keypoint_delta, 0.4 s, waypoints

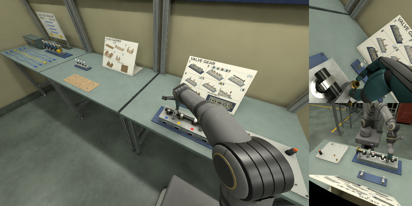R 142 491 459, -1 100 -3, 38 3 93, 11, tips 13 22 104, 14 54 105, 5 38 53. Base. Camera 596, 0 71 71, 100 0 0

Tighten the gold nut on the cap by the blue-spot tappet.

R499498498533502503472500506t500500500i499501500m500500505 B500500500
